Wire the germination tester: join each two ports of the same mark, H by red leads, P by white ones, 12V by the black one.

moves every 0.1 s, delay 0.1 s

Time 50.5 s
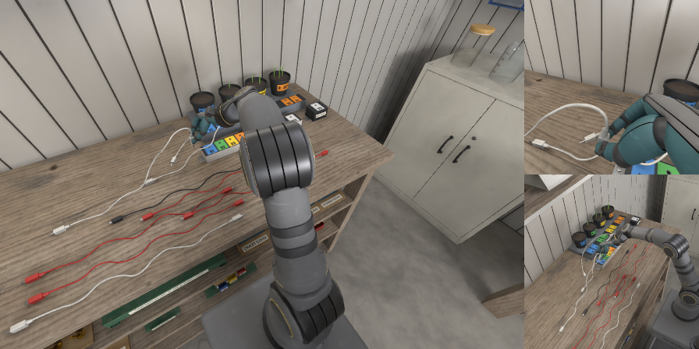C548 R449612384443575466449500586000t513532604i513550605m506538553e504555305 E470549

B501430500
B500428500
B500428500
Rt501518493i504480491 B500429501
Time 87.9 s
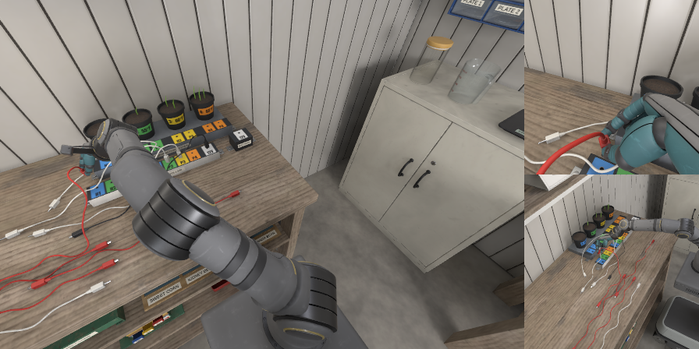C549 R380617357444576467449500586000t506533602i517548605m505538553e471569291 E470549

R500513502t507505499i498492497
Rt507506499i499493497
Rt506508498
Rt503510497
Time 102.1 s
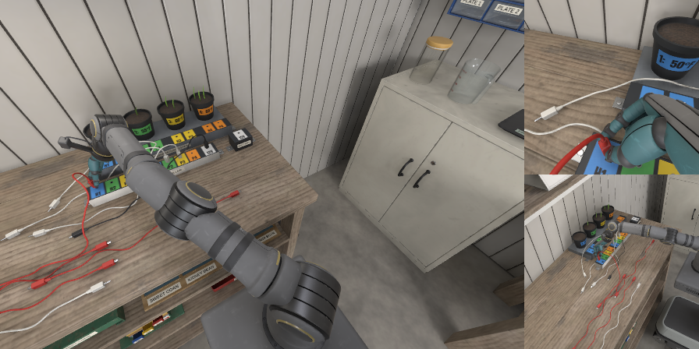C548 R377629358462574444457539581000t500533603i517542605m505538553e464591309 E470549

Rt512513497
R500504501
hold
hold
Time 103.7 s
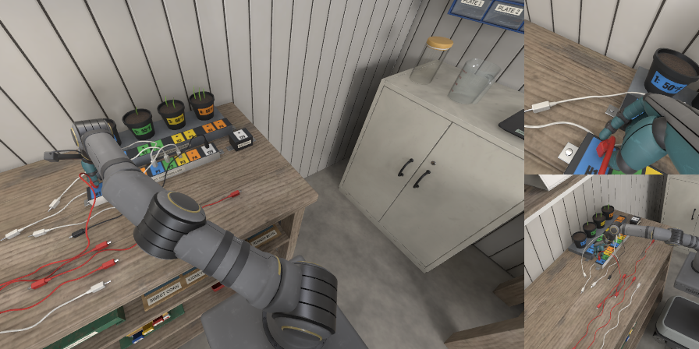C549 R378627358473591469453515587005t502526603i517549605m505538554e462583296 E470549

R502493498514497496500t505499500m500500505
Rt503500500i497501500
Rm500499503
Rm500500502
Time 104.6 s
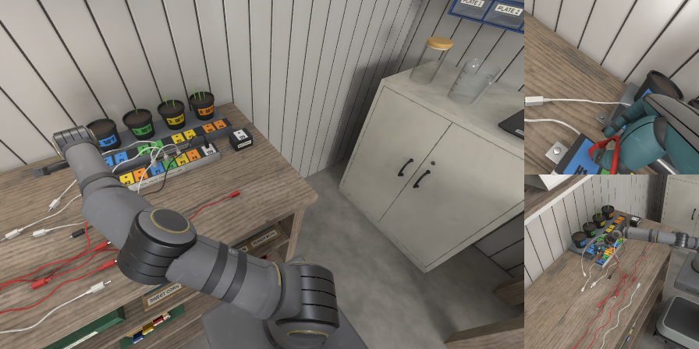C549 R379625358480597488450500586008t512524604i513554605m505537562e461581288 E470549

R501501500t500504500i500495500
R501501500t500504500i500495500
R501502500t500504500i501495500
R501503500t500504500i501494500
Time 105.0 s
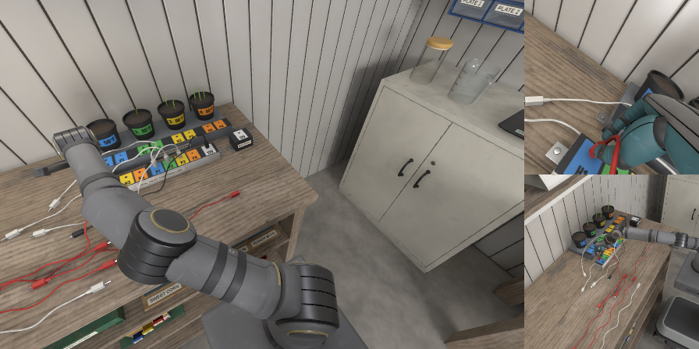C549 R379625358480597488450500586001t513529604i513549606m505537562e461581288 E470549

R501504501t500499500i501494499
Rt500501500i500496499
Rt500507498i501492497m500500499
Rt500510497i501492497m500500497
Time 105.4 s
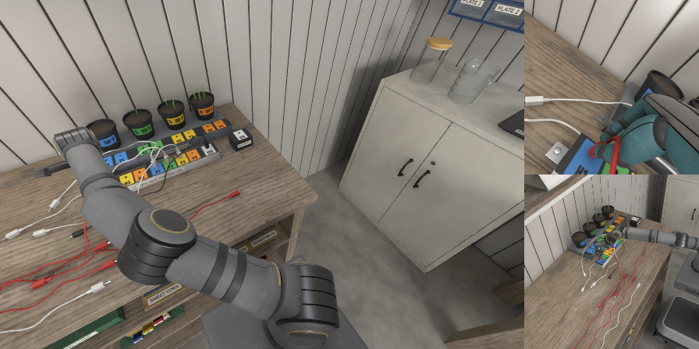C548 R379625358479597488450500586000t513529605i514545606m505537562e461581288 E470549

hold
R500504500m500500497
Rm500500497
hold
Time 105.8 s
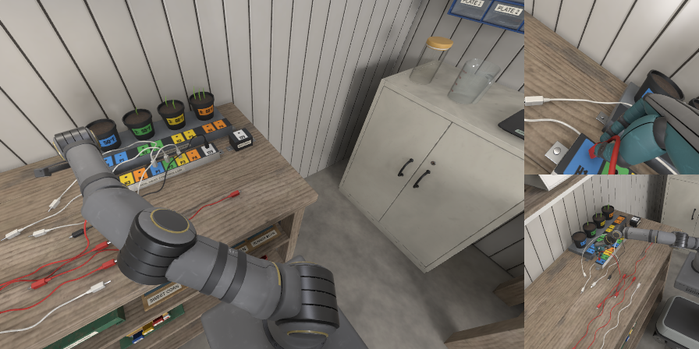C548 R379625358479597488450500586000t513530605i514545606m505537559e461581288 E470549

R501503500
Rm500500497
R501502501
R500503502
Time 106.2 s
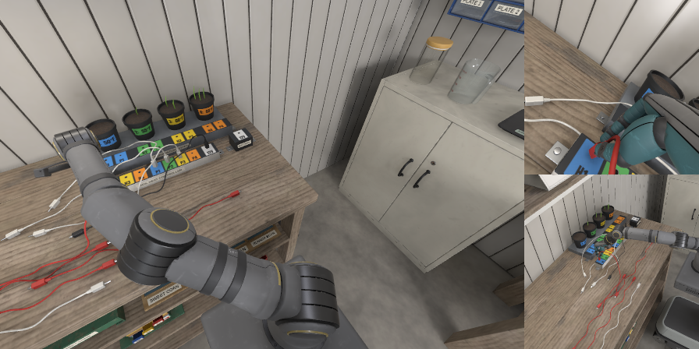C548 R379625358479597488450500586000t513530605i514545606m506537556e461581288 E470549

R500505503
R500507502
R500510501
R500513501
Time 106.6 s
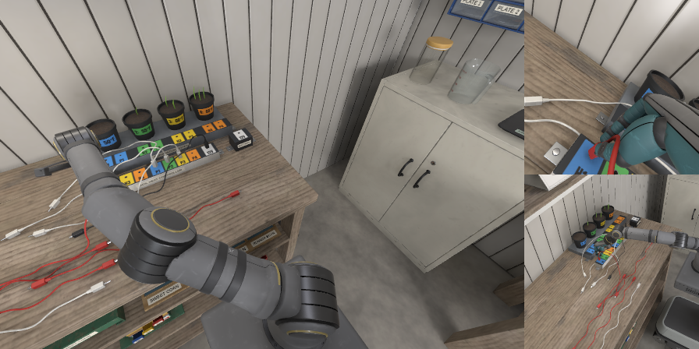C548 R378625358479597488450500586000t513531604i514545606m506537555e461582289 E470549

R500514501
R501515501
R501516501
R501517501
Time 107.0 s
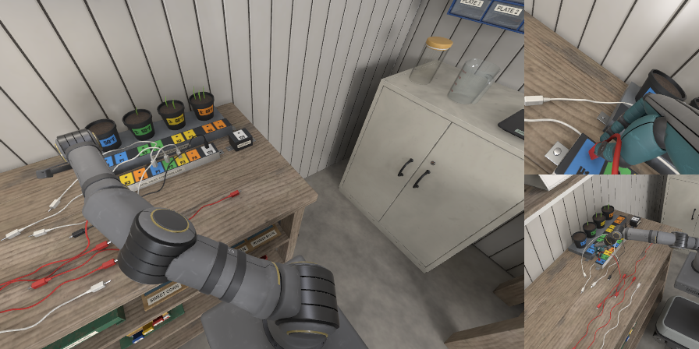C548 R378626359478597488450499586000t513531604i514545606m506537555e460582289 E470549

hold
hold
R501512502
R501507502
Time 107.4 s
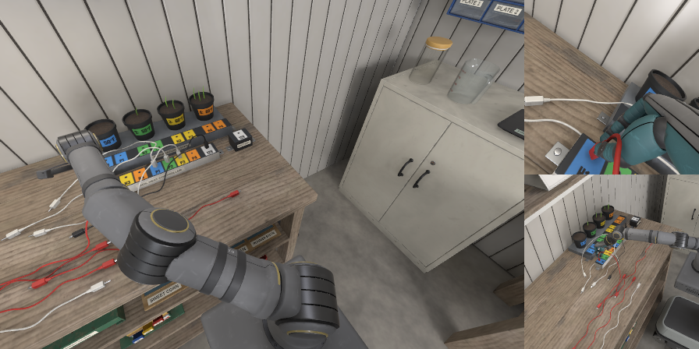C548 R378626359478597489450499586000t514530604i514545606m506537555e460582289 E470549

hold
hold
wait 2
R501503501t500507498i501494498
R501500500500500500500t500501499i500501499m500500503
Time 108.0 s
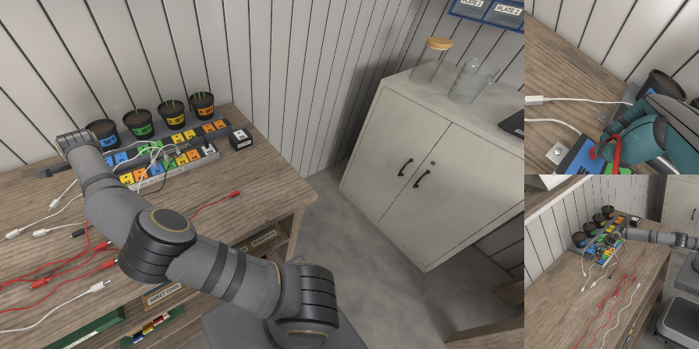C548 R378626358479597488450499586000t513530604i514545606m506537555e461582289 E470549

R501499500t499493500i499510500m500500505
Rt499491500i499513500m500499504
R501498501t499490500i499513500m500500502
R503496502t500494500m500500502
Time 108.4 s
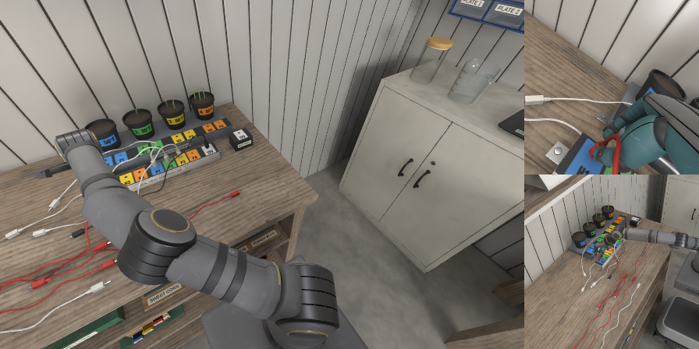C549 R378626358479597488450499586008t513524604i513554605m506537559e461581288 E470549

R508492504t500498500i500502500
R513487506
R512483504m500500502
R509479500
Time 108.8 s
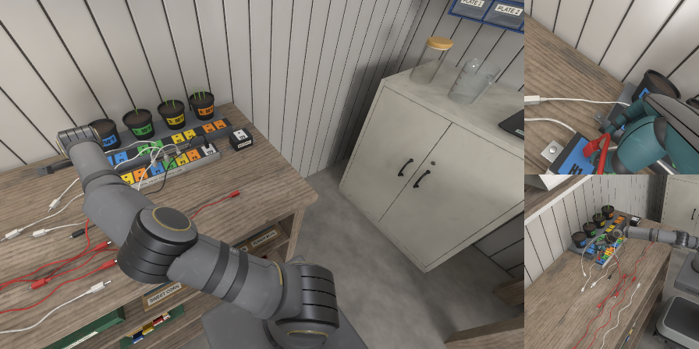C549 R381624359479597488450499586014t513521604i513558605m506537561e462580288 E470549

R507474489500500499500
R508470478501500497500
R510472464504500492500e505487467
R512478453508500486500e504492457
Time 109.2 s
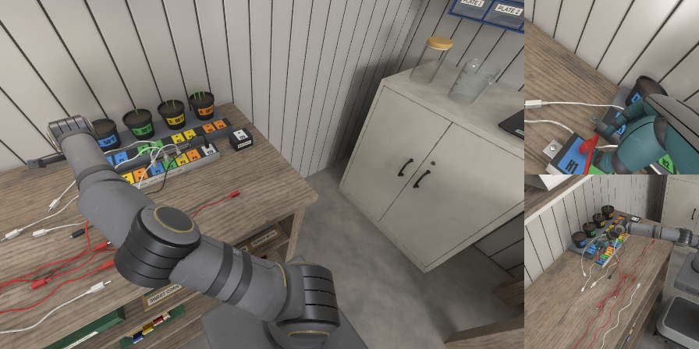C549 R383616355480597489449500586014t513521604i513558605m506537562e464576286 E470549

R512487445511500481500
R513495442513500478500
R513505442514500477500
R514514442514500476500
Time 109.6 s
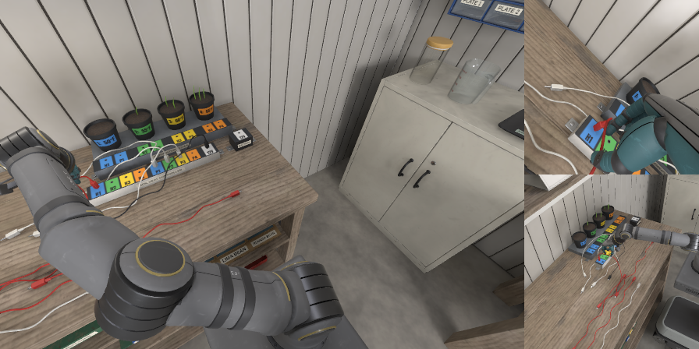C548 R387612339499600500449500586014t513521604i513558605m506537562e465574272 E470549

R513526442515500475500
R513535445515500475500
R510540452514500476500
R508539462513501478500
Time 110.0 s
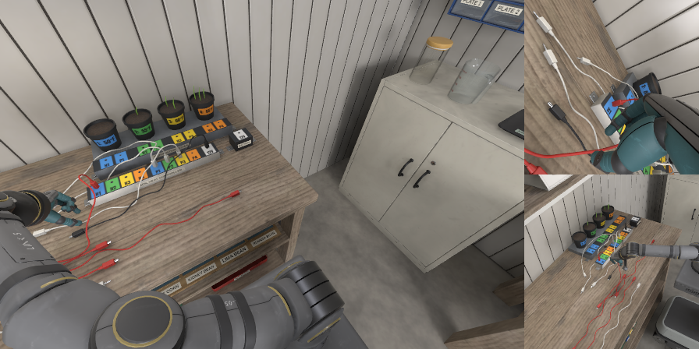C548 R391620321525596515449500586014t513521604i513558605m506537562e464579258 E470549

R505531475510501483500
R503522486506500489500
R502513494503500494500
hold
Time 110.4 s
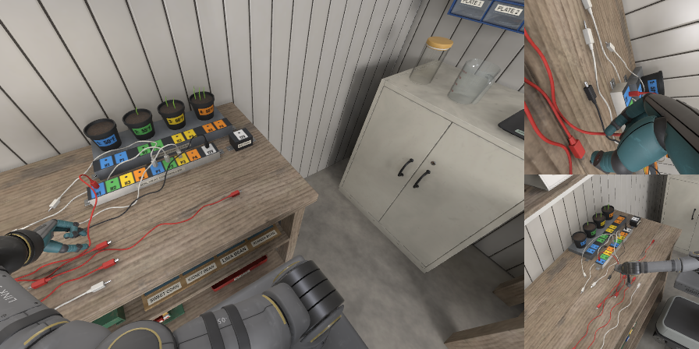C548 R393629313542587525450500586014t513521604i513558605m506537562e462588252 E470549

hold
hold
hold
R503506502504499493500e495513500
R504513503509498486500
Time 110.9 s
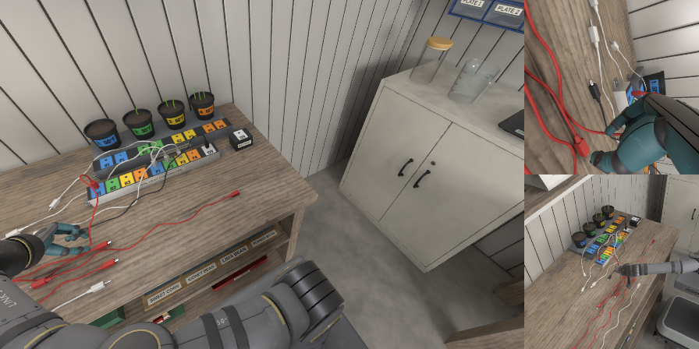C548 R393630313543587525450500586014t513521604i513558605m506537562e462589251 E470549

R505519504512497480500
R506520505513497479500
R505520504510498484500
R503518503
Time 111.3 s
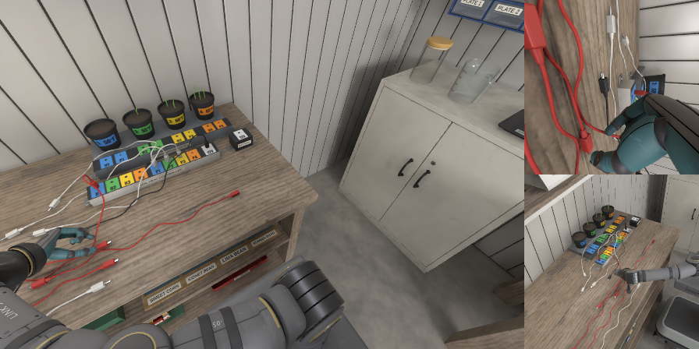C548 R395635314557575535447500585014t513521604i513558605m506537562e459597252 E470549

R502514502
R501511501
hold
hold
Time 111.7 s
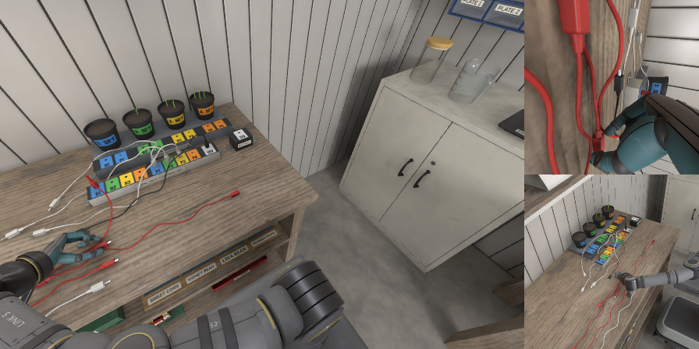C548 R396639315562568539447500585014t513521604i513558605m506537562e458601253 E470549

hold
hold
hold
Ri500499500
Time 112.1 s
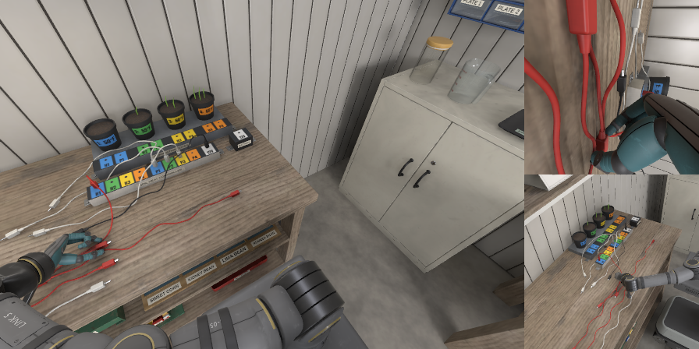C548 R396640315562568539447500585014t513521604i513558605m506537562e458601253 E470549

hold
hold
hold
Rt500503500i500496500
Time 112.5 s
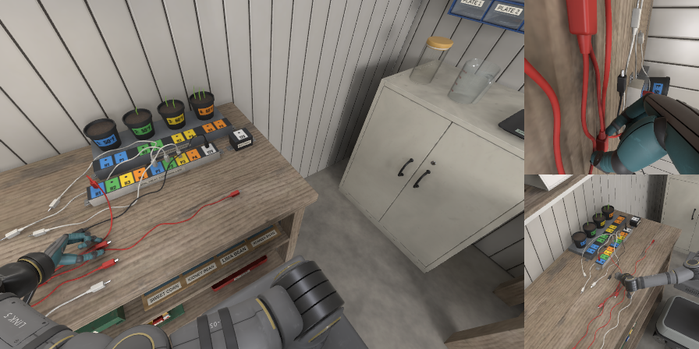C548 R396640315562568539447500585014t513521604i513558605m506537562e458601253 E470549

Rt500505500i500495500
Ri500494500
Rt500504500i501494500
Rt500504500i501493500
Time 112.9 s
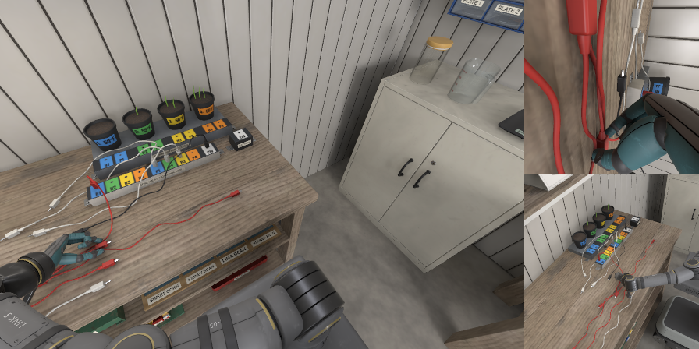C548 R396640315562568539447500585009t513524604i512555606m506537562e458601253 E470549

Rt500504500i501493500
Rt500504500i501492499
Rt500504500i501491499
Rt500502499i501494498
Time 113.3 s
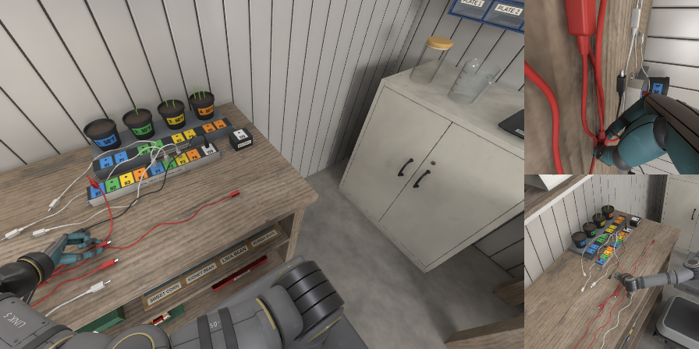C548 R396640315562568539447500585003t513528605i513551607m506537562e458601253 E470549

Rt501510497i503485495m500500499
Rt502519493i504477491m500500497
Rt503524491i505475489
R501500500m500500497
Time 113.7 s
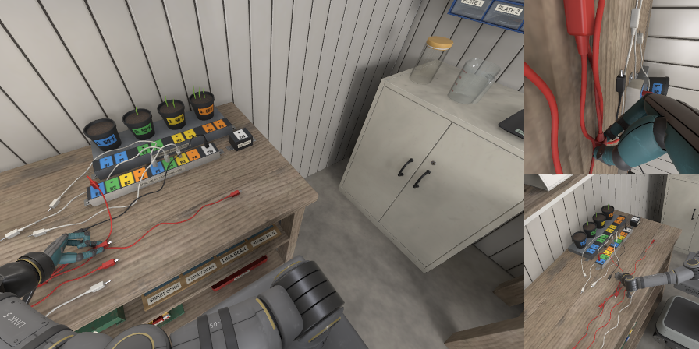C548 R396640315562568539447500585002t513527605i514546606m506537561e458601253 E470549

R501494500m500500497
R502486502498500502500t503524491
R503472506496500507500m500500497
R505460512492500513500
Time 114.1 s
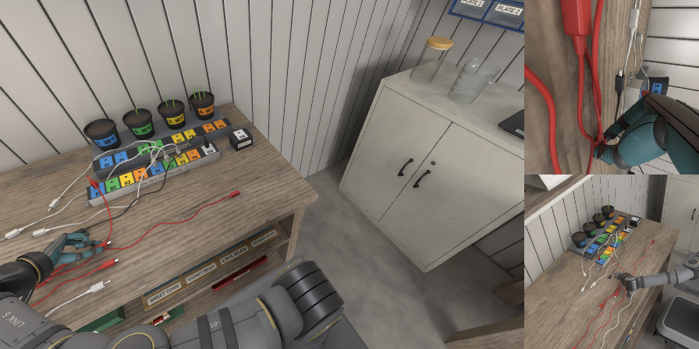C548 R396639314562568539447500585001t512528605i513546606m506537557e458601253 E470549

R508452521488500519500
R510450530485501523500m500500498e518452503
R509450537484501526500
R507454541484501527500
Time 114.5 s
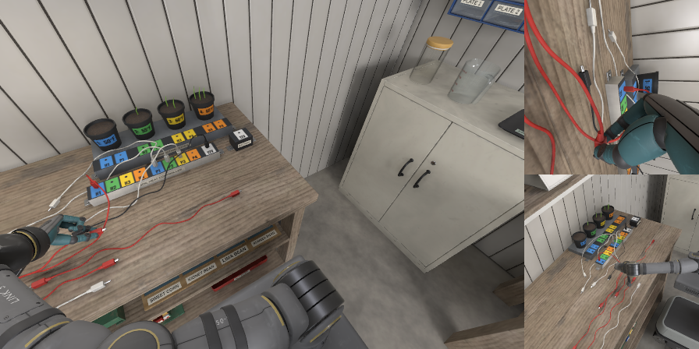C548 R397626319549582531447500585001t512528605i513546606m506537555e462588252 E470549

R504461543484501527500m500501498
R502470543484501527500
R499481543483501527500
R497489543483500528500
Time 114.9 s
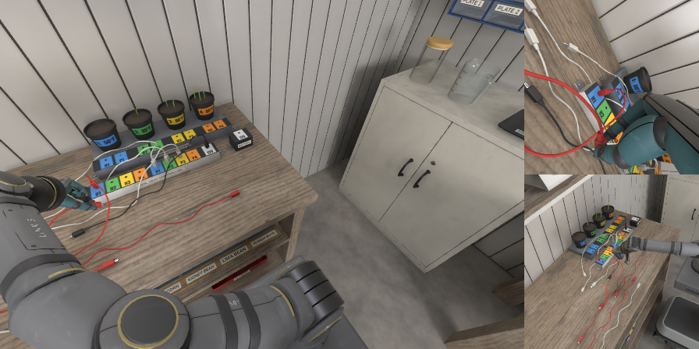C548 R398614331523596515448500585001t512528605i513546606m506538553e467575259 E470549

R495495543483500528500
R494498542483501528500
R492499542483501528500
R491499541484501528500
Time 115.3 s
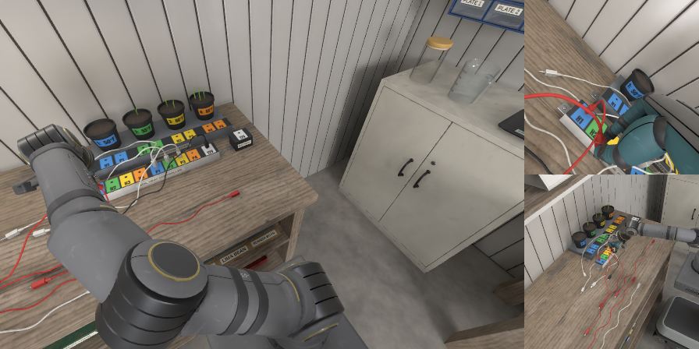C548 R396612344494600496448500586002t512528605i513546606m506538552e471567270 E470549

R490500541484501528500e506495543
R490502539484501528500e504500543
R491507535484501527500
R493514529485501525500
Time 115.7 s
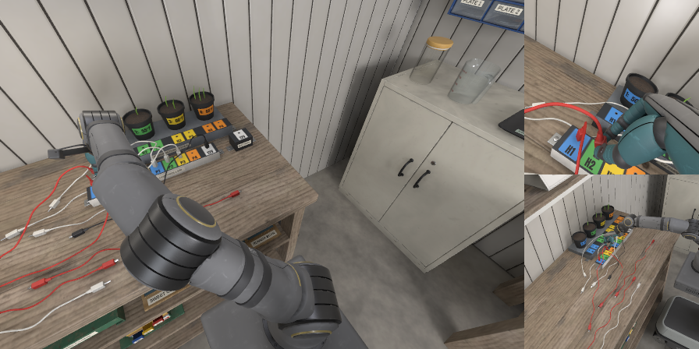C549 R391612356465591479449500586002t512528605i513546606m506538552e473565283 E470549

R496522521488501520500
R498528513492500514500
R499526507495500508500
R500520503
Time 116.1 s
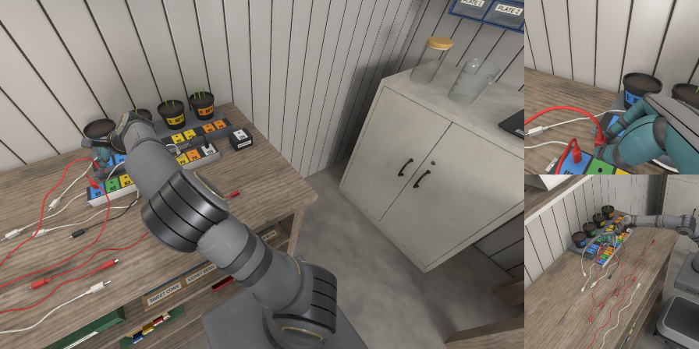C549 R389617363445577468450500586002t512528605i513546606m506538552e474566294 E470549

R501511501499500502500
R501506500
hold
hold
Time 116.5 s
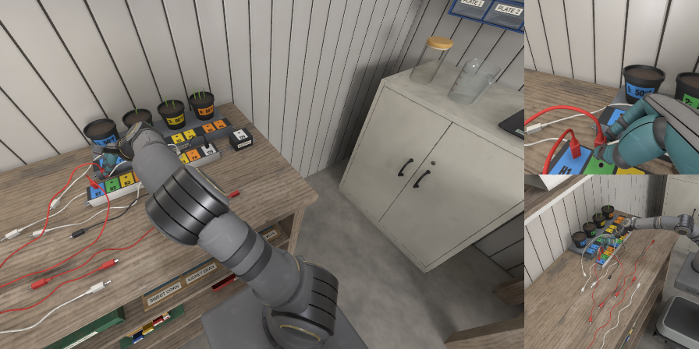C549 R389622363442574466450500586002t512528605i513546606m506538552e474567296 E470549

hold
hold
hold
hold
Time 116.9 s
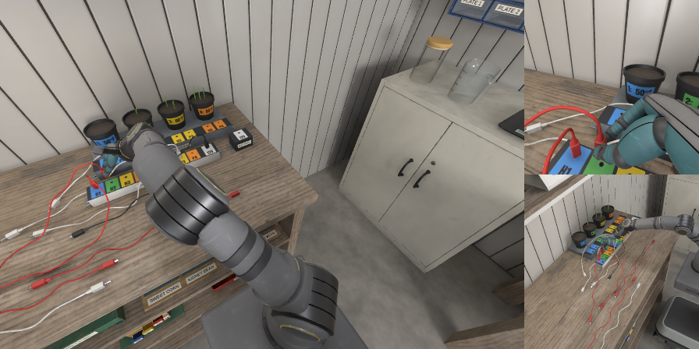C549 R389622363442574466450500586002t512528605i513546606m506538552e474567296 E470549

hold
R500507502499500500500
R499515503
R499517503498500501500
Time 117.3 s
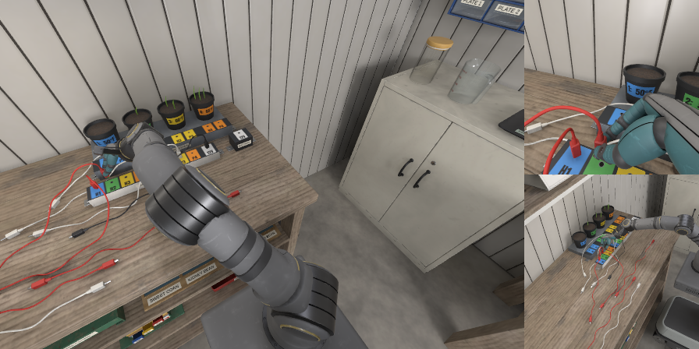C549 R388623363442574466450500586002t512528605i513546606m506538552e474567296 E470549

R499513503
R500510502
R501509501500500500500
hold
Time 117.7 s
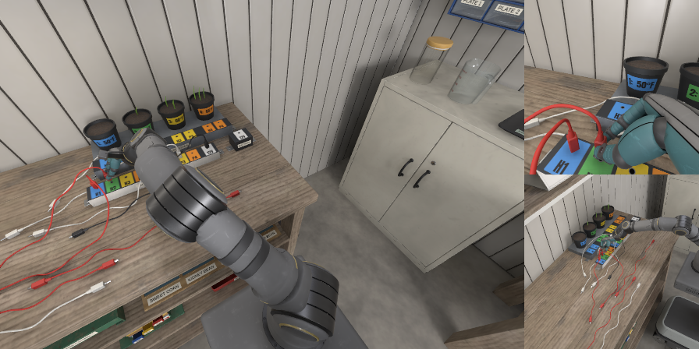C549 R388627364442573465450501586002t512528605i513546606m506538552e473569298 E470549

R501504501
hold
hold
hold
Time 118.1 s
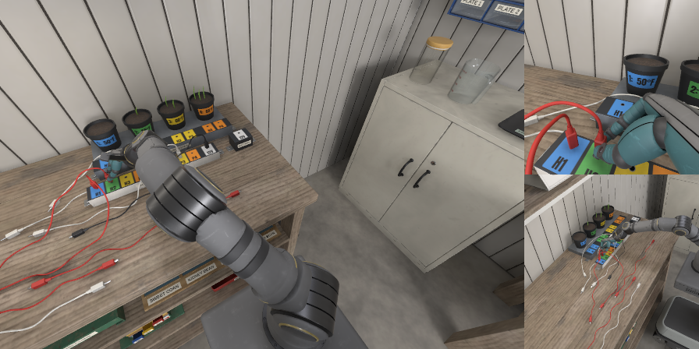C549 R388629364442573465449501586002t513528605i513546606m506538552e473570298 E470549

R500503500t504533484i507468481m500500501
R501505499t505538479i509463476
R501507499i509463475
R501508499t505539478
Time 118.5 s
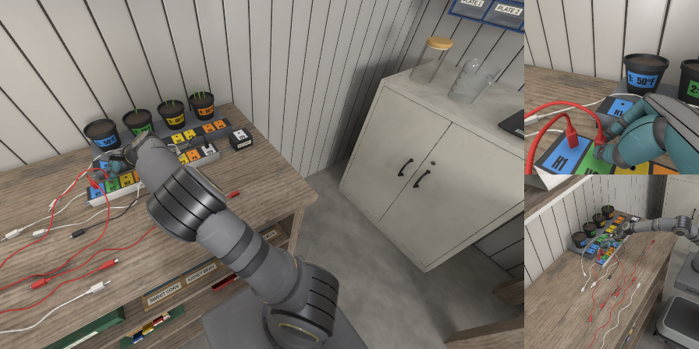C549 R388629364441573465450501586001t513528605i514546606m506538553e472570298 E470549

R500509499m500500499
R500510499
R500510499
R501509499
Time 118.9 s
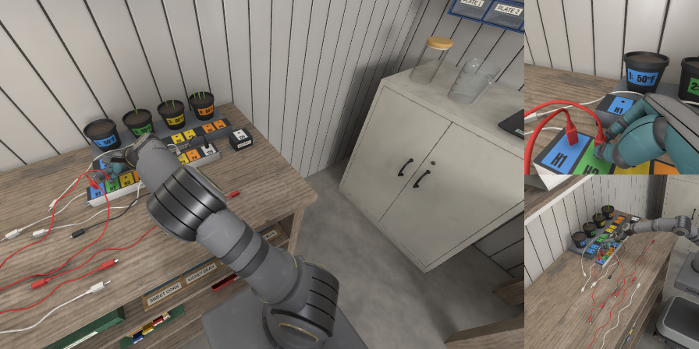C548 R388630364441573466450500586001t513528605i514546606m506538553e472570299 E470549

hold
hold
R500505500
R499501500
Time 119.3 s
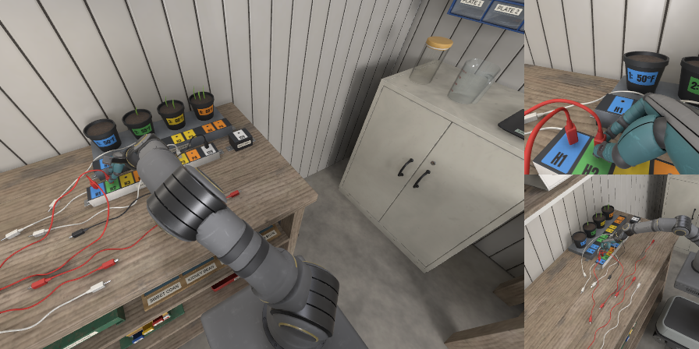C548 R388631364441573466450500586001t514529605i514546606m506538552e472570299 E470549

R499500501
hold
hold
hold
